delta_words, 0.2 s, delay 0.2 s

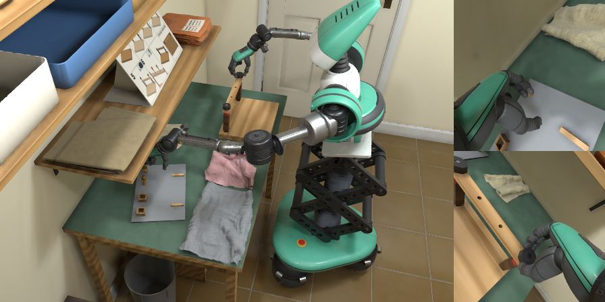R 67 1108 1754, -2 100 -2, -98 -2 -18, 28, tips 16 25 124, 24 67 126, 6 70 126, -10 43 56, -22 42 51. L -273 1220 1254, 0 100 0, 87 0 -49, 47, tips 15 -16 125, 23 -77 125, 6 -78 125, -10 -40 66, -21 -39 60. Base. Camera 1286, 0 67 74, 100 0 0

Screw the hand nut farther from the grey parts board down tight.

R down 1 away 2 cw 19 close 15t500510498i499494499m500493498r500500500l501500500 L right 0 open 1t500500500m500500500r500500500l500500500 B500500500
